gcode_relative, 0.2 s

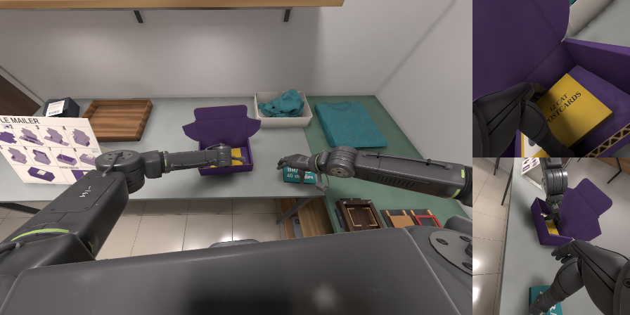R 374 -242 113, -1 1 -100, 71 71 0, 81, tips 13 -10 103, 18 89 104, 3 90 106, -11 90 102, -23 86 87. L 529 -2 13, 0 0 -100, -100 0 0, 81, tips 13 15 100, 17 -99 98, 3 -99 100, -11 -98 99, -24 -91 84. Base. Head -6 57. Camera 123 -9 661, 53 -5 -84, -10 -100 0

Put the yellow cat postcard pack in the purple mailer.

T2 G91 G1 X-0.1 Y0.0 Z-0.6
